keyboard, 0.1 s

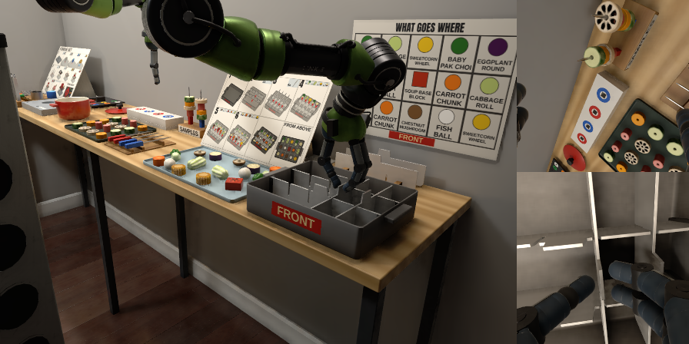R 176 285 724, 8 99 -8, 72 -11 -68, 13, tips 0 -16 145, 12 14 146, -12 14 146. L -307 117 1354, 16 84 52, -36 54 -76, 126, tips 0 75 145, 12 -74 147, -12 -74 147. Base. Camera 369, 0 35 94, 100 -1 0

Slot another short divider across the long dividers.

R> d5 r7 w8 e3 x5 thumb 0 1 0 middle 0 -2 0
